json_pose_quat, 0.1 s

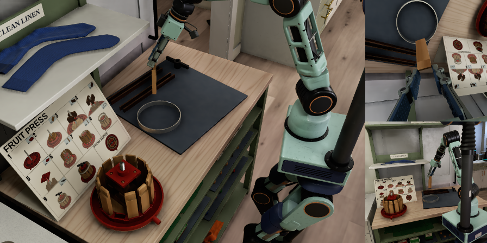R 604 -47 279, 45 21 -87, -24 96 10, 31. Base. Camera 155 1094 1108, 21 -70 -68, -96 -28 0
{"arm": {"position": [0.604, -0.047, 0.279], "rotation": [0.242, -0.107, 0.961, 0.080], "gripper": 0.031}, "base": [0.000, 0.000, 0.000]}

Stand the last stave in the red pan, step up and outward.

{"arm": {"position": [0.585, 0.002, 0.292], "rotation": [0.240, -0.155, 0.953, 0.102], "gripper": 0.000}}
